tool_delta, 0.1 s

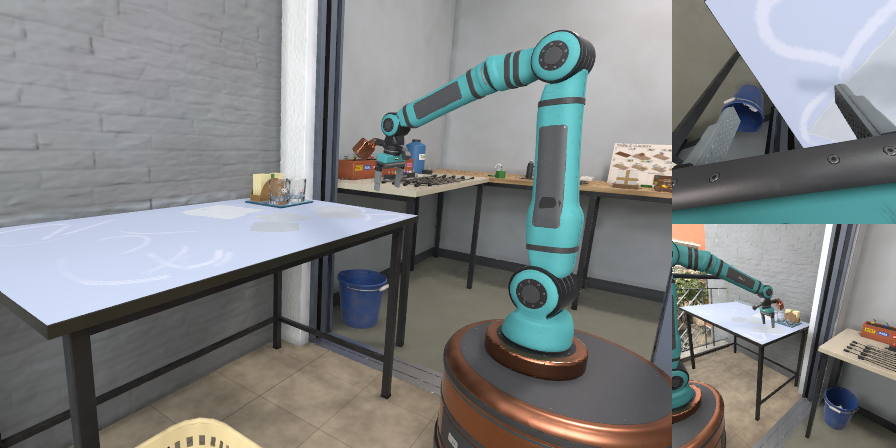R 198 160 1505, -5 99 16, -75 7 -65, 101. Base. Camera 1015, 1 20 98, 100 -4 0

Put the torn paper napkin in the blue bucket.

R491569505498503487503 B500500500
